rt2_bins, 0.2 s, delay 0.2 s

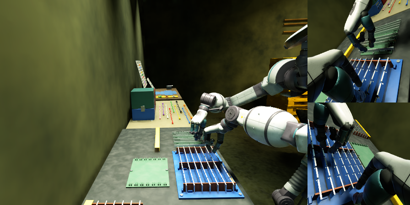R 648 -85 90, 9 5 -99, 72 69 10, 1, tips 21 43 153, 24 73 155, 9 54 93. L 604 79 89, 9 -6 -99, -70 70 -11, 1, tips 21 -42 153, 24 -73 155, 8 -54 92. Base. Camera 869 1078 558, 3 -98 -20, -100 -3 -4

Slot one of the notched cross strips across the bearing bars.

0 140 119 128 126 129 157 253 128 128 128 128 128 128 128 128 128 132 96 128 130 130 100 253 128 128 128 128 128 128 128 128 128 128 128 128
